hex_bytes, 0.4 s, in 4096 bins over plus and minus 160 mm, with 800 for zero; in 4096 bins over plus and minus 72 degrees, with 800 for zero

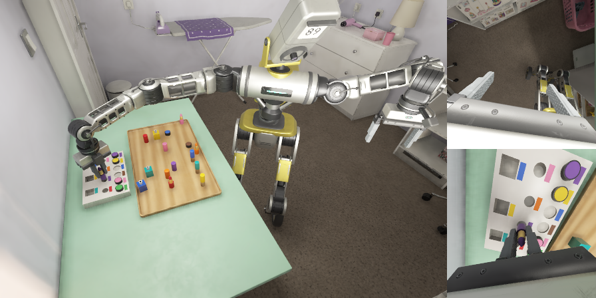R -460 708 634, 0 100 0, 60 0 80, 19. L 550 484 596, 0 100 0, -98 0 19, 110. Base. Camera 781, 2 67 74, 100 -3 0

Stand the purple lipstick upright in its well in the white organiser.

80E7FE875800800800FFF800800800800800800000800800800
